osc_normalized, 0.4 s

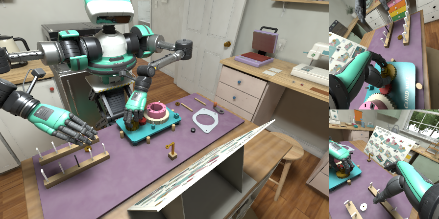R 524 -330 177, -1 46 -89, 88 42 21, 96, tips 15 -12 123, 21 104 125, 4 106 126, -13 106 122, -27 101 104. L 467 -119 84, -2 -4 -100, -58 81 -2, 37, tips 15 -21 124, 24 -73 126, 7 -73 125, -10 -40 65, -22 -39 59. Base. Camera 1005 -380 558, -64 52 -57, 61 79 4

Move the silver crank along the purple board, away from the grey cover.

[0.000, 0.000, 0.000, 0.000, 0.000, 0.000, -1.00, 0.000, 0.000, 0.000, 0.000, 0.000, 0.000, 0.000, 0.000, 0.000, 0.000, 0.000, 0.000, 0.000, 0.000, 0.000, 0.000, 0.008, 0.077, 0.000, 0.000, 0.000, 0.38, -0.001, -0.044, -0.006, 0.000, 0.028, -0.006, 0.000, 0.019, -0.006, 0.000, 0.000, 0.000, 0.005, 0.000, -0.006, 0.000, 0.000, 0.000]
